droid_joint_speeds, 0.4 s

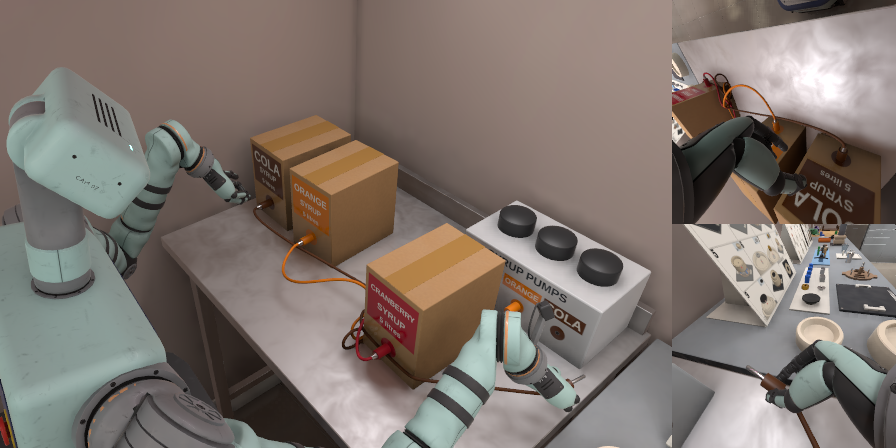R joints 47 20 1 79 25 -107 149, 672 -337 54, 65 19 -73, -5 -96 -29, 6, tips 13 25 105, 14 49 105, 5 38 52. L joints 24 34 25 133 99 -137 -48, 462 371 165, 77 42 -48, -9 82 57, 24, tips 13 -14 105, 13 -65 105, 5 -37 62. Torso joints 213. Base. Camera 28 -587 828, 47 65 -60, 81 -59 0

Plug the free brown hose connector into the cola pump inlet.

[0.36, -0.11, -0.01, -0.47, 0.27, 0.06, -0.15, 1.00, 0.000, 0.000, 0.000, 0.000, 0.000, 0.000, 0.000, 0.000, 0.000, 0.00, 0.01, 0.01, 0.01, 0.01, 0.00, 0.01, 0.70, 0.000, 0.000, 0.000, 0.000, 0.000, 0.000, 0.000, 0.000, 0.000, -0.001, 0.000, 0.000, 0.000]
